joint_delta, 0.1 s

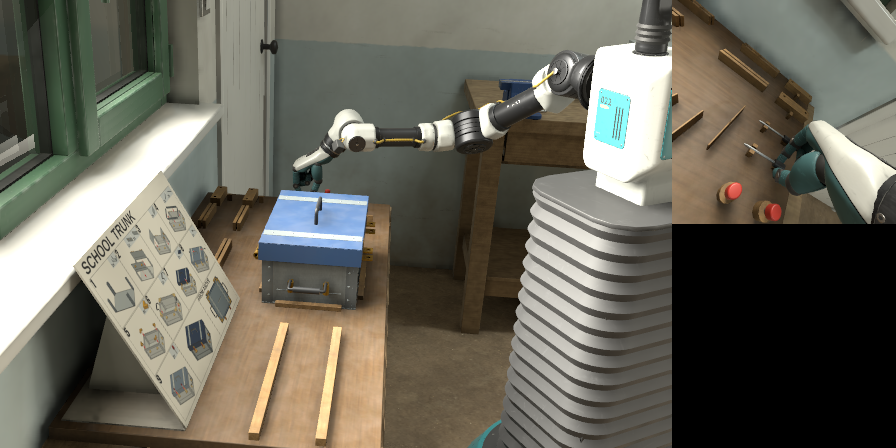R joints 15 52 72 38 -55 21, 470 -640 45, 1 0 -100, 86 -51 0, 0, tips 15 36 125, 17 57 125, 7 44 65, -9 38 59, -20 38 54. Torso joints 311. Base. Camera 1259 1123 765, -41 -83 -38, -90 43 4

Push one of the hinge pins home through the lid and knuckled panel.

R498500502500500501500t501515495i502485494m500500500r500500500l500500500 B500500500
